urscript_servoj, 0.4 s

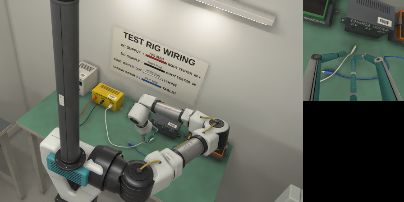R joints 90 33 -105 109 -122 81 15, 535 -102 60, 40 -16 -90, -39 -92 -1, 17, tips 0 -31 200, 6 3 199, -6 3 200. Torso joints 387. Base. Camera -427 -312 1233, 71 18 -68, 38 -91 16
servoj([1.5789, 0.5747, -1.8356, 1.9030, -2.1253, 1.4138, 0.2654])
rq_move(231)
set_thumb([0.000, -0.031, 0.200])
set_index([0.006, 0.003, 0.199])
set_middle([-0.006, 0.003, 0.200])
set_torso([0.387])
set_base([0.000, 0.000, 0.0000])

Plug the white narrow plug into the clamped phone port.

servoj([1.5323, 0.5583, -1.8658, 1.7963, -2.1628, 1.3592, 0.2635])
rq_move(232)
set_index([0.005, 0.003, 0.199])
set_middle([-0.006, 0.003, 0.199])
set_torso([0.390])
set_base([0.000, 0.000, -0.0002])
